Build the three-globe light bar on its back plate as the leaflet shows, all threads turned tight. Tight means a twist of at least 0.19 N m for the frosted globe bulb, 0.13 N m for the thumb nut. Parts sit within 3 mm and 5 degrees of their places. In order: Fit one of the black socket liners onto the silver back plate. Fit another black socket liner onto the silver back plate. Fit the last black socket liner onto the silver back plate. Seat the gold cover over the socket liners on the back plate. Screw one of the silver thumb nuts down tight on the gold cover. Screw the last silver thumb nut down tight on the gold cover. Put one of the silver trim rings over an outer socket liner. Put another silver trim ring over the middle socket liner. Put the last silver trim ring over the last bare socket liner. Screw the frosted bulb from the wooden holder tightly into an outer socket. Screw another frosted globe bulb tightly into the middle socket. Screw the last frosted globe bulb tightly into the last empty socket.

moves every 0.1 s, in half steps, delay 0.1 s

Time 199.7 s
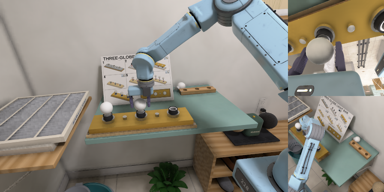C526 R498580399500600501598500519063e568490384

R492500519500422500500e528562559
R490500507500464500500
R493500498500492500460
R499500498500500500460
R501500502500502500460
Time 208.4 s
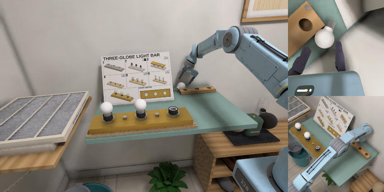C526 R556585489454588511414453522063e591516405

R482546509
R484536505502502499500
R488524504
R494510502
R498504501500500500460
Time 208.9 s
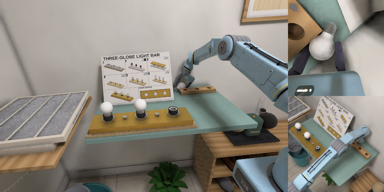C526 R552594491455588513414453521063e588524408

R502500499500500500460
R503502498500500500460
R503502500500500500490
R501500502500500500490
R500500500500500500490
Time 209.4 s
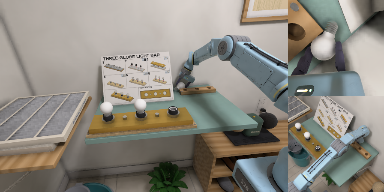C526 R552595491455588513414453521053e588524408

hold
hold
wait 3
R500472507
R497446510502494499500
R492440483509470498500
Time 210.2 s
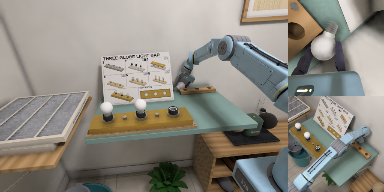C526 R552592492455588513414453521053e588524408

R488448454516446501500
R488458431518436501500
R490474420518436504500
R489482416519434505500
R492486416520434507500e543450475
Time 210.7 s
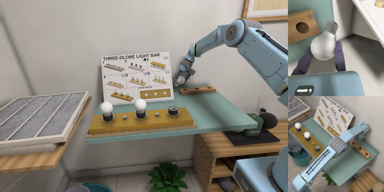C526 R549580479450587503416453474053e593509402

R492488416522436509500e547458477
R496488418523436510500
R495488421522436513500
R495488421522438516500
R495490424523440517500
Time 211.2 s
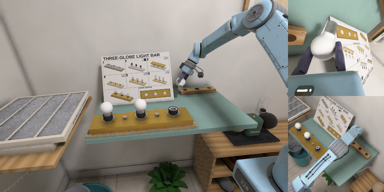C526 R547576456446583489453459422053e604498395

R494490426525440519500
R494490429526440521500
R494490432527440522500
R490490434527442525500
R489490436525444526500
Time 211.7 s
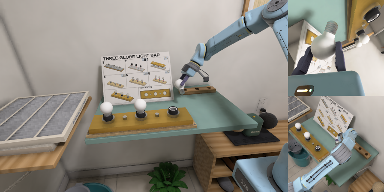C526 R545574436441577476511478403053e616494391

R488490438526444528500
R485490441527444529500
R480490445529448531500
R476490448528448534500
R471488452529450535500
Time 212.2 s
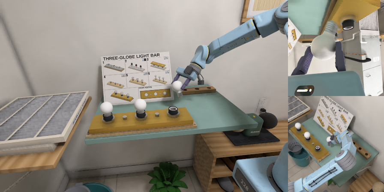C526 R540570417438569462565517426053e628500392

R465492457528452537500
R469510466525456533500
R475528477523464530500
R486522488513480518500
hold
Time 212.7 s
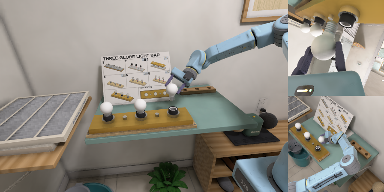C526 R532572408436561453577551462053e631511397

R500500500
hold
hold
hold
R503500478502500496500
R506500455504500492500
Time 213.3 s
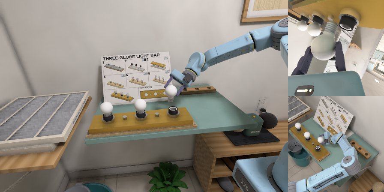C526 R531573408436560452577553465053e631512398

R507504450506500491500
R507510460504500492500
R503512478
R501512492
R500508500
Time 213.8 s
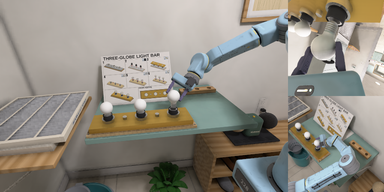C526 R533575397440566454580549466053e631506394

hold
hold
R500502500
R500506500
R500510500
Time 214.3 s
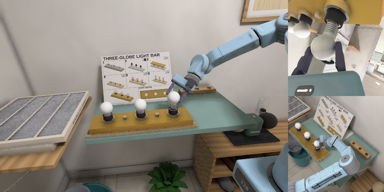C526 R533576397440566454580549466053e631506395

R500510500
R501512502
R504514502
R501514502500500497500
R501512502
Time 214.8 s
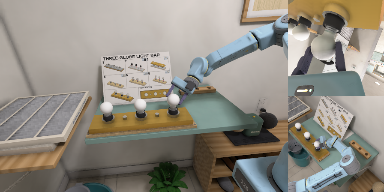C526 R532579397440565454580550466053e631509396

hold
R500504500
hold
hold
R500500500500500500500
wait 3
R500500500500500500516
hold
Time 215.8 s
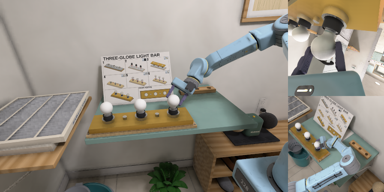C526 R533580397440566454580549466053e631509396

hold
hold
hold
R504504499
R509508498502500499500
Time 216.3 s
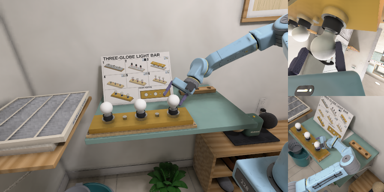C526 R533580397440566454580549466069e631509396

R508508501515492494500
R505504506533482487500
R503502508539476485500
R504500509538474484500
R502500513537472482500
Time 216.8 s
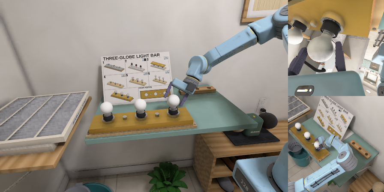C526 R535582399453580464588547489069e622497392

R501498512535472481500
R503498510533472480500
R503496510531470479500
R500496513530468477500
R500494513529468475500
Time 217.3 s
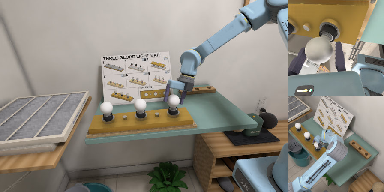C526 R535581402475595480593529524069e610486386

R500494510528468474500
R499494508523470475493
R495496504515482484500
R492498499505494494460
R494500495502498499460
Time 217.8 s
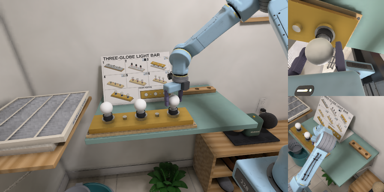C526 R535579404500600500586500552060e594479379

R499500498500500500460
R503500500498502501490
R503500500500506500490
R508500494500538500490
R511500484500578500500
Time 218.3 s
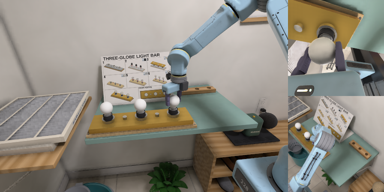C526 R534579403500600500588500548054e593478378

R509500478500598500500
R505500476500604500500
R500500477500604500500
R496500478500606500500
R490500480500608500500e469486473
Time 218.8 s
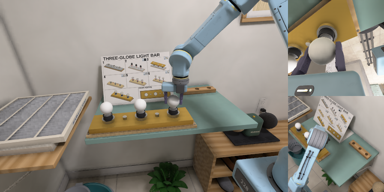C526 R534580398499600500595501469054e587473370

R487500482500608500500
R482500486500610500500
R480500490500612500500
R479500496500612500500
R478500501500612500500
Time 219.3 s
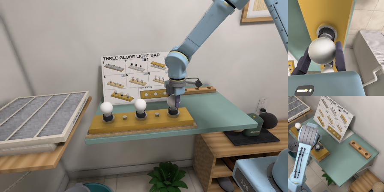C526 R529580393500600501523501403054e577470363

R478500507500614500500
R478500511500614500500
R482500516500614500500e467506490
R485500519500612500500e471508492
R490500523500612500500e470508490
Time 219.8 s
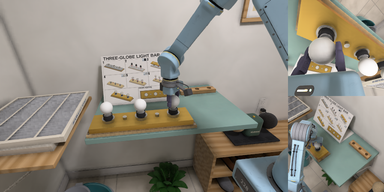C526 R523580395500600500427500432054e566470358

R494500525500614500500e470508490
R499500526500610500500e471506492
R505500526500610500500e473506491
R509500526500612500500e476508491
R515500524500612500500e477506490
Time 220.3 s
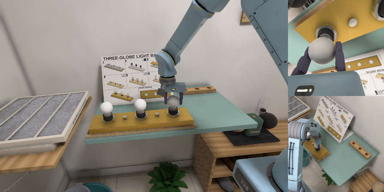C526 R521580402500600500405500530054e558472356

R519500518499610498500e479506489
R522500516499608498500e479504486
R524500512499608498500e480504483
R526500505499610498500e480502483
R526500501499610498500e479502479
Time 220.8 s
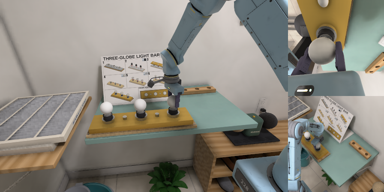C526 R527580407499600500479500598054e553474352

R526500495499610498500e477502477
R524500489499612498500e476504475
R522500486497610500500
R515500486497592500500
R507500492497550500500
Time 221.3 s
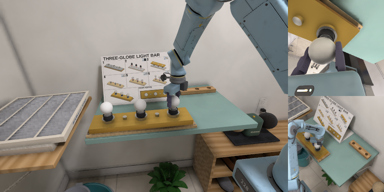C526 R533580404500600500580500560054e545474344

hold
hold
R500500500500500500500
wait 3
R500500500500500500510
R500500500500500500509
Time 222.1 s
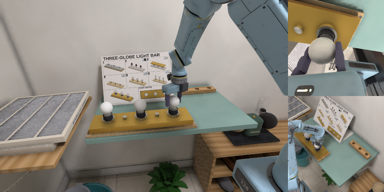C526 R534580403500600500588500548054e544474343

hold
hold
R498500501500498500500
R496500508498470501500
R490500517498424501500
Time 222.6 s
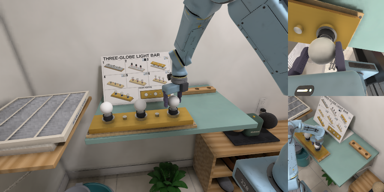C526 R534580403500600500588500548063e544474343

R484500522500394500500
R478500517500386500500
R473500511500384500500
R470500503501384502500e525498526
R469500496500384500500e525496523
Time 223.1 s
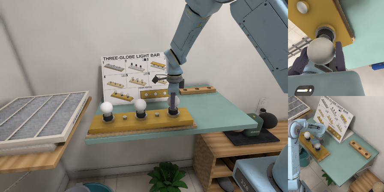C526 R529580407501600499514500599063e550474351

R473498491500384500500
R475500484500386500500
R480500477500386500500
R485500474500384500500
R491500472500384500500
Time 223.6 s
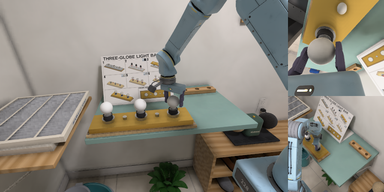C526 R522580404501600500417500556063e556473355

R497500470500386500500
R503500470500386500500
R511500472500384500500e538492514
R516500475500384500500
R521500479500386500500
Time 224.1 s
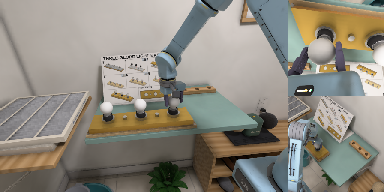C526 R521580396500600501413501450063e564471358

R525500483500384500500
R528500491500386500500
R530500497500388500500
R528500501500390500500
R528500507499392498500e546506531
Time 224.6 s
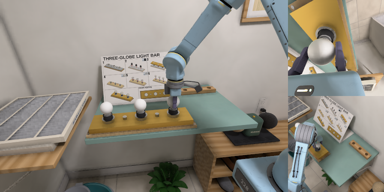C526 R529580392500600501515501401063e577469362

R525500513497396500500e545510533
R522502519498398501500e540512530
R516500521500398500500e539516531
R513500523500398500500e535518533
R507500525498400501500
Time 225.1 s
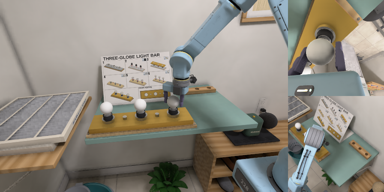C526 R535580396500600500587500450063e586472369

R502502526498398501500e537530542
R498502524500400500500e553550563
R494500522500414500500e555558566
R494500512500456500500e528536537
R493500500500488500460
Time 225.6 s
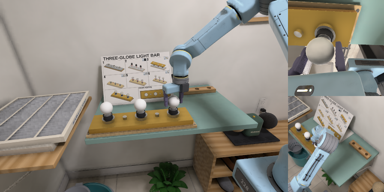C526 R535580403500600500592500539063e598482383

R495500496500500500460
R500500500500502500460
R501500502500500500490
R503500500500500500490
R503500500500502500490
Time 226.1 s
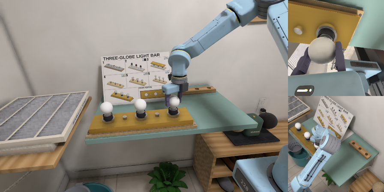C526 R534580403500600500590500544054e599484384

R505502496500518500500e490486487
R506502488500556500500e461458455
R507502480500590500500e443444435
R503502478500604500500e452456443
R500502477500604500500
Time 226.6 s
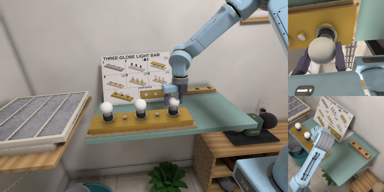C526 R534580400499600500600501508054e592477376

R496502478500604500500
R493502480500604500500
R490502483500606500500
R485500486499608498500
R482500489499612498500
